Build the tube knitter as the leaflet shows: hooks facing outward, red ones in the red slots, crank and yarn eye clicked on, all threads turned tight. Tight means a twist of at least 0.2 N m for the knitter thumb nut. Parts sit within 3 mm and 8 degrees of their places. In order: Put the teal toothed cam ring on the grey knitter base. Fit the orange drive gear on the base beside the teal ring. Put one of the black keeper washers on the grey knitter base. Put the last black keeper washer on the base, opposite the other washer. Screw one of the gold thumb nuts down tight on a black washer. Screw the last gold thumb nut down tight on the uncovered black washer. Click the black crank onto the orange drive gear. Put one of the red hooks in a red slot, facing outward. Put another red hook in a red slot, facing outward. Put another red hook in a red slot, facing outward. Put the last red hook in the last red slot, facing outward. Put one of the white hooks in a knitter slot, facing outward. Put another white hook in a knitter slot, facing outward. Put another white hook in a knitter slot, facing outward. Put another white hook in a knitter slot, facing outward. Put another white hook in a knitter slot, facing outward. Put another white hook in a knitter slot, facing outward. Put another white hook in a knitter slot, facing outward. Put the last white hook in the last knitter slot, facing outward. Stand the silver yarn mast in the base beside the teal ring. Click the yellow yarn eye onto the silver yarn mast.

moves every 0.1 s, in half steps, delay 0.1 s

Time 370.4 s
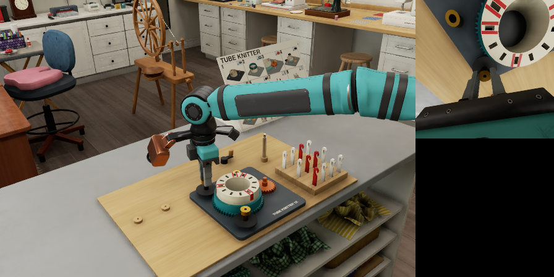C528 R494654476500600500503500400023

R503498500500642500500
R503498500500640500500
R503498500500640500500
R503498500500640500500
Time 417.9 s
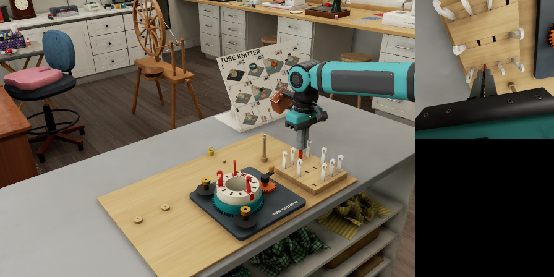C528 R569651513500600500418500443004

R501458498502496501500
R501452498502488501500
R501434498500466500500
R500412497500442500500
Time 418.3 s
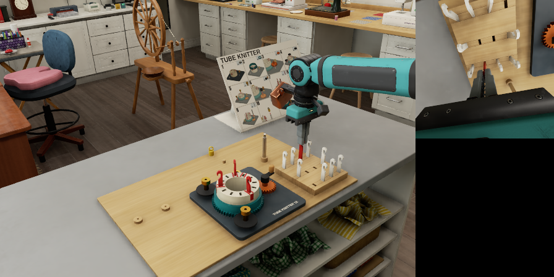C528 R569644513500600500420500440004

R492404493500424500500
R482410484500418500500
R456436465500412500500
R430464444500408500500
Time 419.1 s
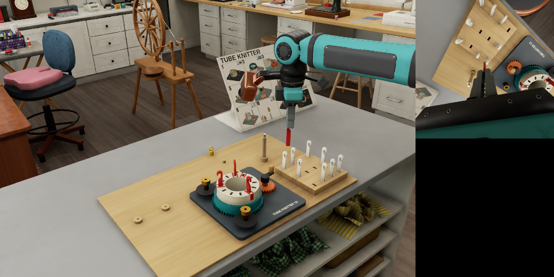C528 R549627498500600501516501401004

R374504401497384500500
R380504403499388502500
R395506416499402502500
R413508429499416502500
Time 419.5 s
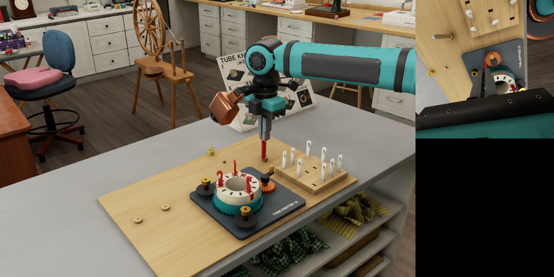C528 R531628485500600501567500426004

R440512450499436502500
R461514469499454502500
R482510484499474502500
R494504492
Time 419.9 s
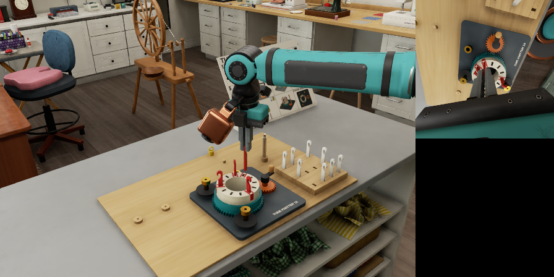C528 R521630477500600500589500455004

hold
hold
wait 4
R504498501
hold
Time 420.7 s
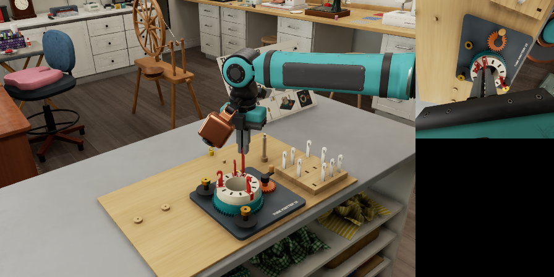C528 R520631476500600500590500457004

hold
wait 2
R503502500
R503510500500498500500
R503526500
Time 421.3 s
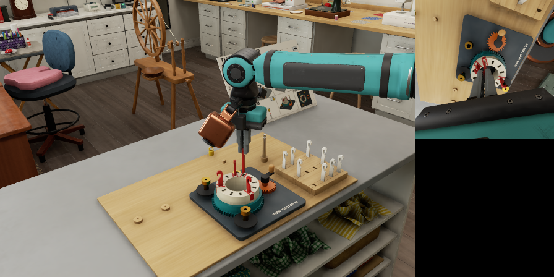C528 R521631476500600500590500457004

R501538498
R501548498
R501550498
R503548500
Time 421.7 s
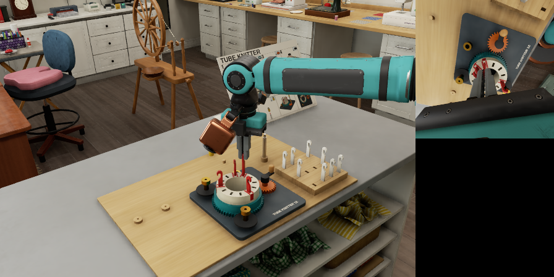C528 R521637476500600500591500458004

R503540500
R503526500
hold
R501508498
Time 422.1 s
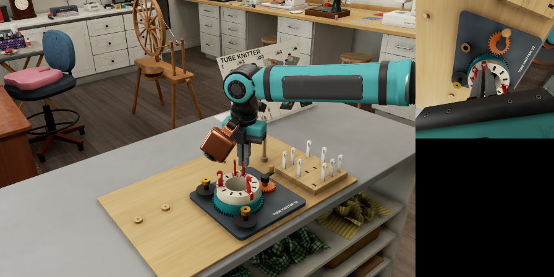C528 R521641476499600500591501458004

R501500498
R501498498
hold
hold
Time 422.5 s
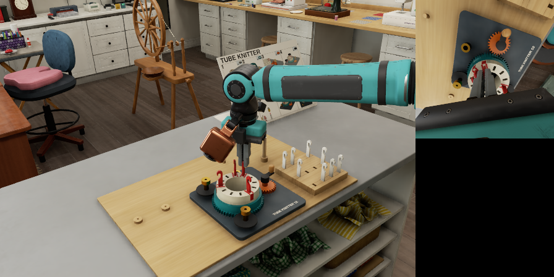C528 R521641476500600500591500458004

R503498500500500500510
R503498500500500500509
hold
hold
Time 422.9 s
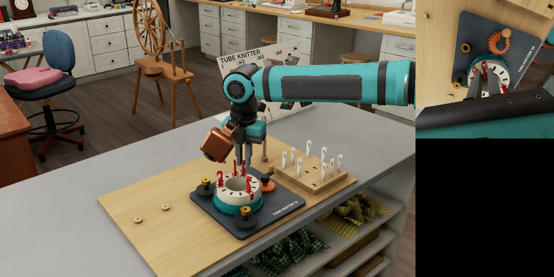C528 R521641476500600500591500458013

R501494498
R501482498
R501470498500502500500
R503464500500508500500
R504464501500518500500
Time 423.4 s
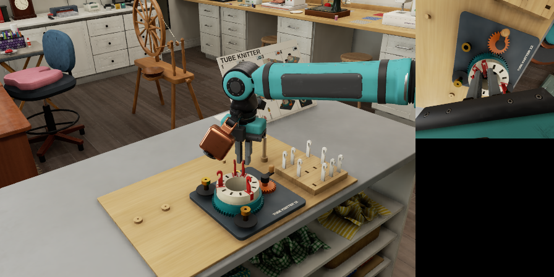C528 R521637476500600500590500456013

R513466509500542500500
R527468518500568500500
R548482536502594501500
R567498551502610501506
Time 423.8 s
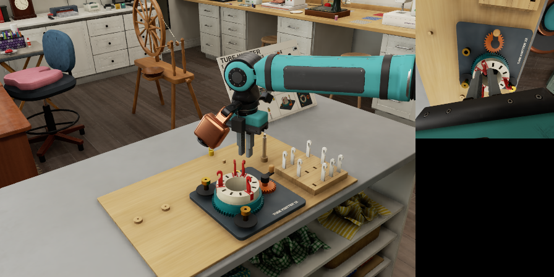C528 R525633480500600500566500425013

R584512562500622500500
R590518568500626500500
R593520570500630500500
R591520569501630498500
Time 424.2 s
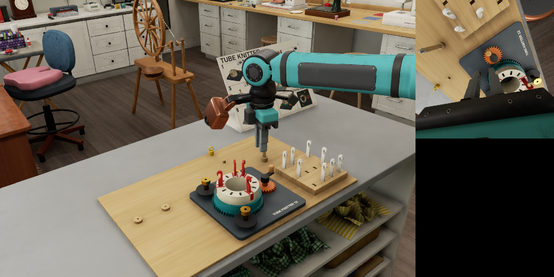C528 R539636491499600499500499400019

R590522568501626498500
R584522562501620498500
R569528549501608498500
R551532536501594498500
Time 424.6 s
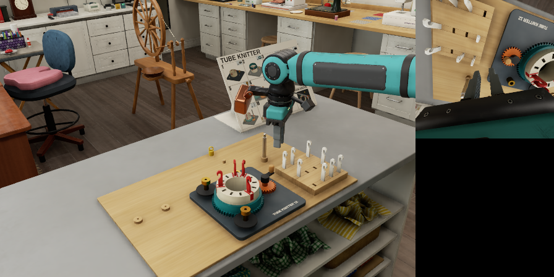C528 R551639500500600499443499418019

R530532521501570498500
R515528510501548498500
R506516502503526500500
hold
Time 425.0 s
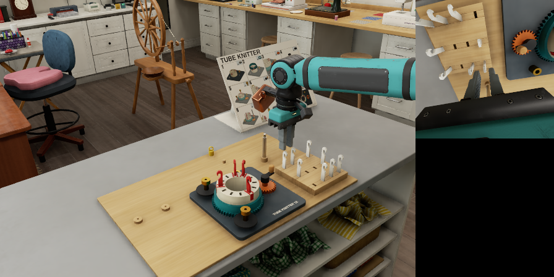C528 R555644503500600500419500442019

hold
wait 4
R500500497
hold
hold
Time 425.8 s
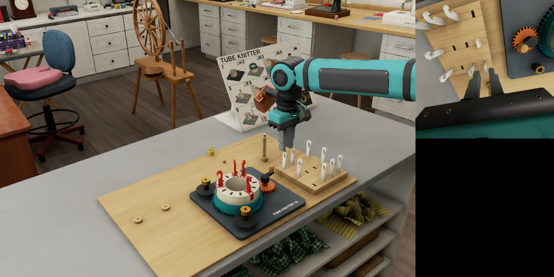C528 R555645503500600500418500443019

hold
R501508498
R501520498
R501528498
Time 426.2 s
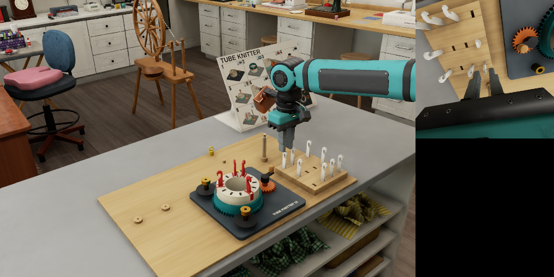C528 R555646502500600500418500443019

R500528500
R500522500
R501514498500500500481
hold
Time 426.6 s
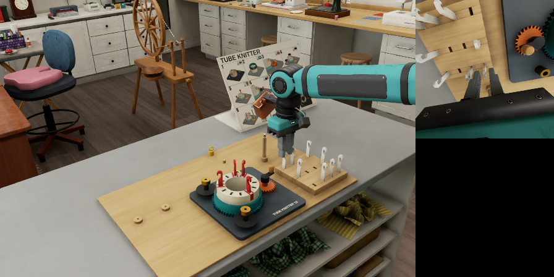C528 R554651503500600500418500443017

hold
hold
R501496498
R503480500
R500456497500502500500
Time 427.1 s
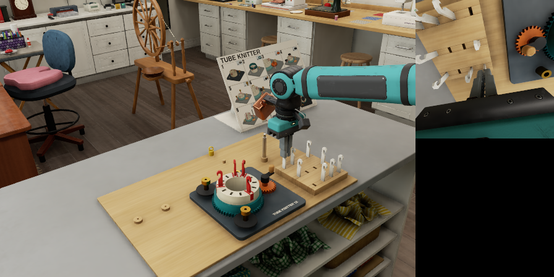C528 R554650503500600500418500443004

R492416491500510500500
R479388479500520500500
R453378456500544500500
R429390433500566500500
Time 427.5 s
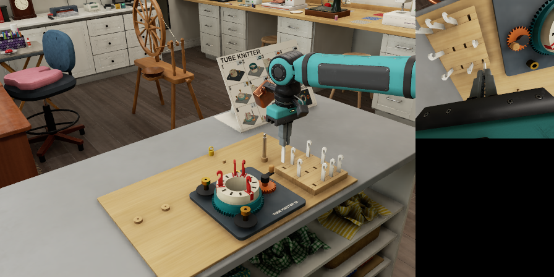C528 R550633499500600501410500456004

R405414412498588499500
R392436398497600500500
R386448393497606500500
R385454392499608502500
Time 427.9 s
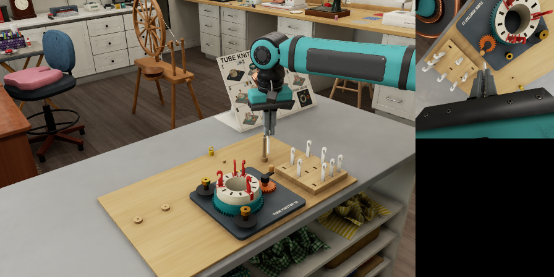C528 R535623485500600500400500503004

R383456390499608502500
R383462390499606502500
R392484398499600502500
R406512410497588500500
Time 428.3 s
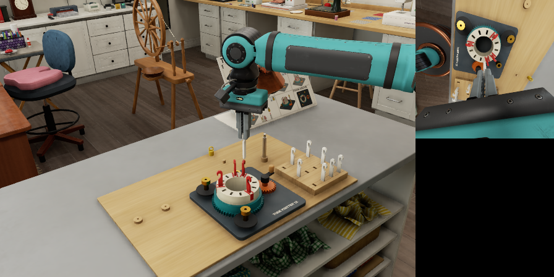C528 R516617468500600501419500559004

R429548433497566500500
R452574455497544500500
R476574476499524502500
R492560491
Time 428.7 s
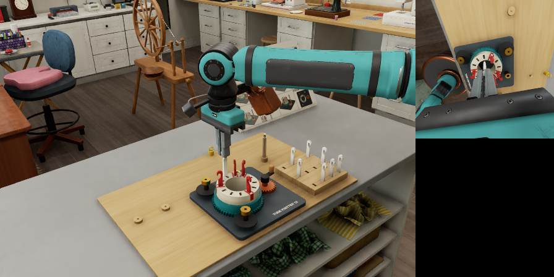C528 R505627459500600500442500582004

R500534497
hold
hold
hold
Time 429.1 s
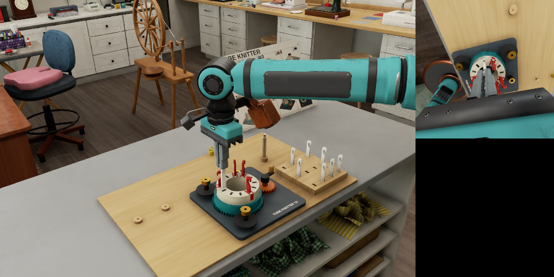C528 R505631458500600500443500582004

hold
hold
hold
hold
R506496500
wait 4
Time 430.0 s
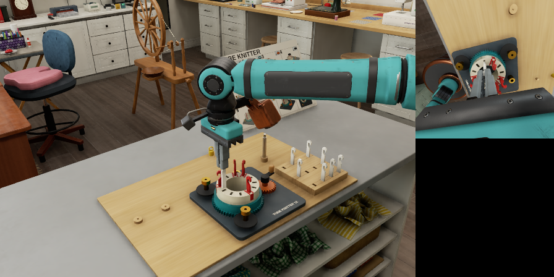C528 R506631458500600500443500582004

R503504500
R501510498
R501520498
R503528500
R503534500
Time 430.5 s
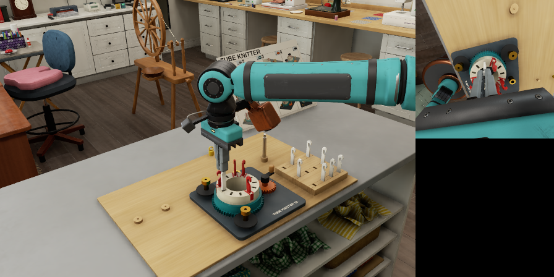C528 R505634458500600500443500582004

R503536500
R503538500
R503540500
R503536500
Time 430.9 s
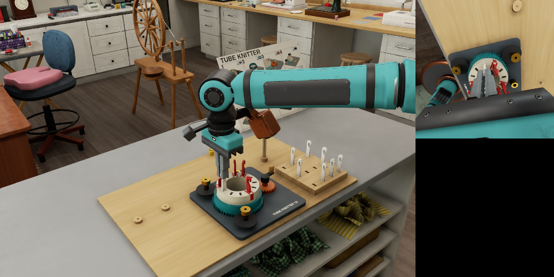C528 R505639458500600500443500582004

R503530500
hold
hold
R503508500
R503498500
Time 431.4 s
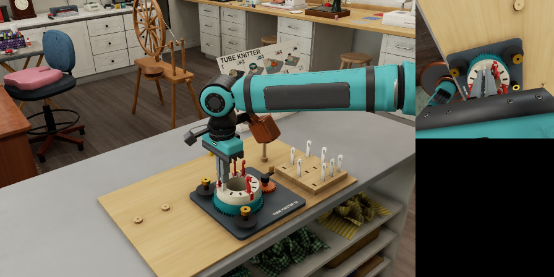C528 R506641458499600500443500582004

R503496500
hold
hold
hold
R503496500500500500510
